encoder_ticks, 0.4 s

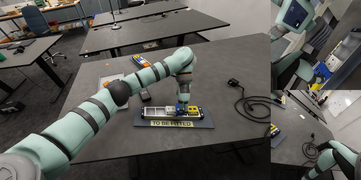R joints 107 94 -83 131 -133 76 -132, 516 -258 179, 0 0 -100, 100 0 0, 81, tips 13 -10 103, 18 89 104, 3 90 105. L joints 87 22 -47 57 157 -142 -52, 535 20 76, -4 -9 -100, 95 32 -6, 35, tips 13 -14 105, 17 -62 106, 3 -62 105. Torso joints 120. Base. Camera 232 38 500, 57 37 -73, 42 -90 -13
3266,3121,1098,3539,532,2913,550,81,13,-10,103,18,89,104,3,90,105,3035,2300,1516,2696,3834,428,1457,35,13,-14,105,17,-62,106,3,-62,105,120,0,0,2048

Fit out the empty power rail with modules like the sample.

3265,3121,1098,3539,532,2913,550,81,13,-10,103,18,89,104,3,90,105,3043,2287,1494,2705,3792,435,1480,21,15,-45,95,17,-41,100,3,-49,102,120,0,0,2048
